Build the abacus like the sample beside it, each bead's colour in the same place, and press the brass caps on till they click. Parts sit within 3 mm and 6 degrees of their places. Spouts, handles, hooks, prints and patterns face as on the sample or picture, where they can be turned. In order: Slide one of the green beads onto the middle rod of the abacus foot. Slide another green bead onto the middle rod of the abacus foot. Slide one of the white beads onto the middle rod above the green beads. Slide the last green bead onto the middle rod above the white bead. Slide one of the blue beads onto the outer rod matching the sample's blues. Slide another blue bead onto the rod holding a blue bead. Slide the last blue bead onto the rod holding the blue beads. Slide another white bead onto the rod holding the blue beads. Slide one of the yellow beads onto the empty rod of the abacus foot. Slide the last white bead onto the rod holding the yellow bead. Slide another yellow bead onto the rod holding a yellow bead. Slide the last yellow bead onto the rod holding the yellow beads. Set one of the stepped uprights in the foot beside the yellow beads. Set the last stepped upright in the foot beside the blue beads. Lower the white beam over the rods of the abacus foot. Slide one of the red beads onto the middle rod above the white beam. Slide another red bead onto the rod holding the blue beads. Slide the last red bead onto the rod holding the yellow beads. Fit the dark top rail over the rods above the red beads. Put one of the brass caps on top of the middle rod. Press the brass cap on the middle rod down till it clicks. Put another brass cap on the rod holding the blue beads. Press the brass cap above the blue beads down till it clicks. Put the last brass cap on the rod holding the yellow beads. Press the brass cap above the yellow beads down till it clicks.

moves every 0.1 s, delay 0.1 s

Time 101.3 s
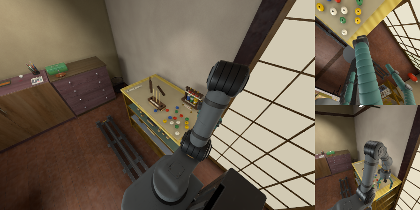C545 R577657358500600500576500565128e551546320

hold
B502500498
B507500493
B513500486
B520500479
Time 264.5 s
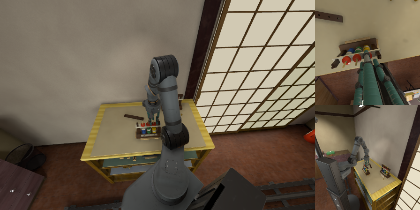C545 R495672380500600501580500560038e508552347

R493465506500501500500
R485480512500502499500
R475500520499504499500
R467516527499507500523
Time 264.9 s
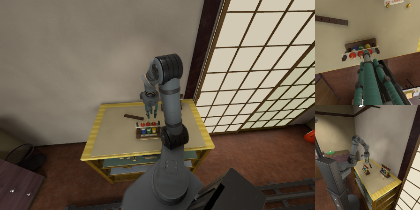C545 R491659384500600501581499558038e510549340

R464526530500508500500
R463528531501508500500
R462528532501508500500
R461528532501509501500
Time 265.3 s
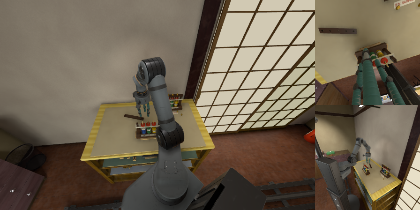C545 R475669396500600500587500549055e497557354

R461529532501509501500
R462529532501508501500
R462530532502508500500
R463531530502508500500
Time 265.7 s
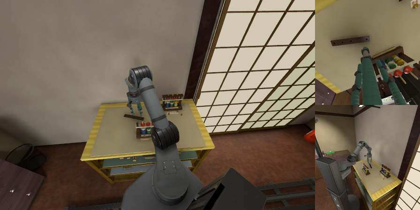C545 R461680408500600499592500539061e483572366

R468537526502507501500
R475541521502505501500
R485538514
R493530507501501501500
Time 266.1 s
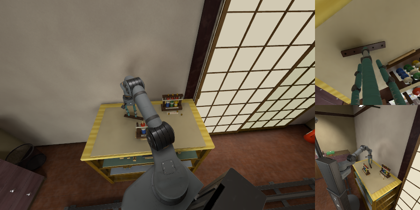C545 R447698420501600499596500529061e471592374

R498517503
R499506501
hold
R500500501
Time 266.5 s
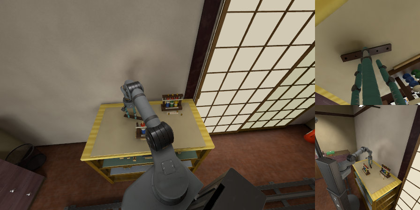C545 R446704421500600500596500528061e469600376

hold
hold
R500506500
R500513500
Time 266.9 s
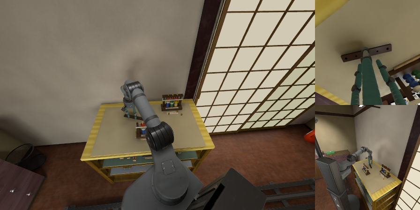C545 R446704421500600500596500528061e470600376

R499517501
R500517501501500500460
R500511501501500500460
R500504500500500500460
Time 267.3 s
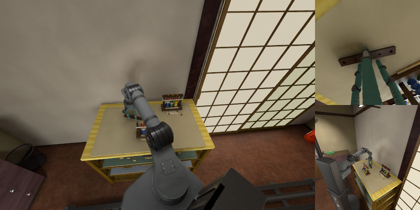C545 R446711421500600500596500528058e469604377

R500500500500500500460
R500500500500500500460
R500500500500500500490
R500500500500500500490
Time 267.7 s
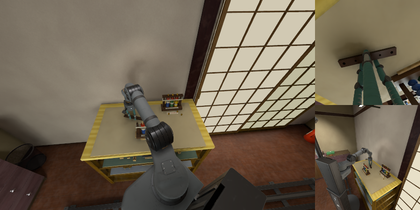C545 R446711421500600501596500528042e469605377

R500500500500500500490
hold
hold
hold
R501490499
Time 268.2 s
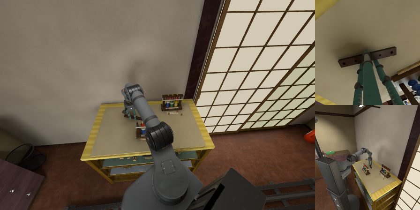C545 R446711421500600501596500528041e469605377

R503479498
R507466493
R512458486500499500500
R518457479499496500500
